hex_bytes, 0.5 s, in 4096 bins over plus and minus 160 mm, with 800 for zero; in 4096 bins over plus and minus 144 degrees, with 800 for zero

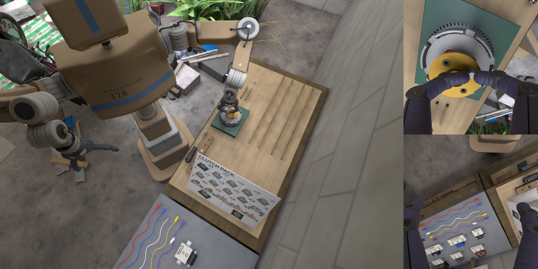R -412 687 197, 0 100 0, 87 0 49, 126, tips 0 -74 146, 0 74 147. L 111 1004 558, 0 100 1, -99 0 13, 4, tips 0 12 130, 0 -9 131. Base. Camera 1961, -4 92 39, 100 4 0

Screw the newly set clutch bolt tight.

7FD8048008008008000008008008008008008007F67FD8017FD805735E3D8008BD8428006E588A800800800
